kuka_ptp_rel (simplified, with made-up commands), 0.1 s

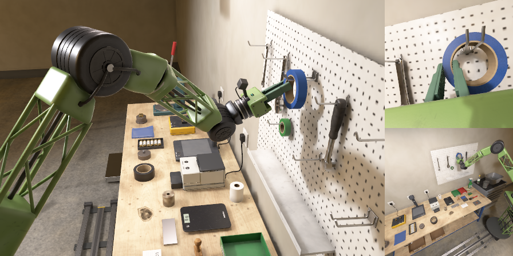R joints 16 38 94 -149 75 -31, 1004 -392 774, 58 -68 45, -78 -61 9, 18. Torso joints 940. Base. Camera 10 -655 1137, 76 46 -46, 51 -86 -2

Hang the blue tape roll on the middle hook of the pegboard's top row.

PTP_REL {A1 0.06, A2 -0.08, A3 0.05, A4 -0.20, A5 0.04, A6 -0.18}
GRIP(0.4)
